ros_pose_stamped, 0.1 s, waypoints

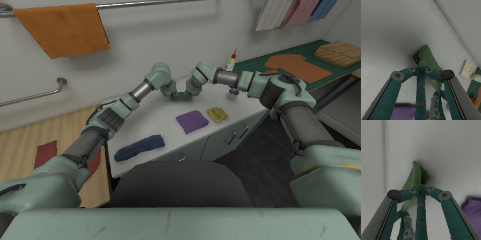R 690 -60 496, 52 14 -84, -85 -1 -53, 0, tips 0 -10 146, 6 5 146, -4 4 147. L 686 51 495, 52 -12 -84, 85 2 52, 0, tips 0 11 147, 5 -4 146, -5 -3 147. Base. Head 0 52. Camera 103 0 973, 62 0 -79, 0 -100 0
right_pose: {position: {x: 0.6900, y: -0.0595, z: 0.4963}, orientation: {x: -0.697, y: 0.660, z: -0.149, w: 0.238}}
right_gripper: {position: 0.0000}
right_thumb: {thumb_x: 0.0000, thumb_y: -0.0098, thumb_z: 0.1463}
right_index: {index_x: 0.0062, index_y: 0.0054, index_z: 0.1461}
right_middle: {middle_x: -0.0039, middle_y: 0.0036, middle_z: 0.1471}
left_pose: {position: {x: 0.6863, y: 0.0508, z: 0.4952}, orientation: {x: 0.682, y: 0.676, z: 0.150, w: 0.235}}
left_gripper: {position: 0.0000}
left_thumb: {thumb_x: 0.0000, thumb_y: 0.0106, thumb_z: 0.1471}
left_index: {index_x: 0.0048, index_y: -0.0045, index_z: 0.1458}
left_middle: {middle_x: -0.0055, middle_y: -0.0033, middle_z: 0.1470}
base: {forward: 0.0000, left: 0.0000, turn_left: 0.000}
head: {pan: -0.002, tilt: 0.902}

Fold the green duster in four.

right_pose: {position: {x: 0.6703, y: -0.0589, z: 0.4805}, orientation: {x: -0.698, y: 0.664, z: -0.140, w: 0.229}}
right_gripper: {position: 0.0117}
right_thumb: {thumb_x: 0.0000, thumb_y: 0.0068, thumb_z: 0.1371}
right_index: {index_x: -0.0135, index_y: -0.0076, index_z: 0.1315}
right_middle: {middle_x: 0.0165, middle_y: -0.0099, middle_z: 0.1309}
left_pose: {position: {x: 0.6666, y: 0.0507, z: 0.4793}, orientation: {x: 0.684, y: 0.679, z: 0.142, w: 0.228}}
left_gripper: {position: 0.0112}
left_thumb: {thumb_x: 0.0000, thumb_y: -0.0069, thumb_z: 0.1377}
left_index: {index_x: -0.0138, index_y: 0.0084, index_z: 0.1318}
left_middle: {middle_x: 0.0153, middle_y: 0.0087, middle_z: 0.1306}
base: {forward: 0.0002, left: -0.0005, turn_left: 0.000}
head: {pan: -0.007, tilt: 0.901}
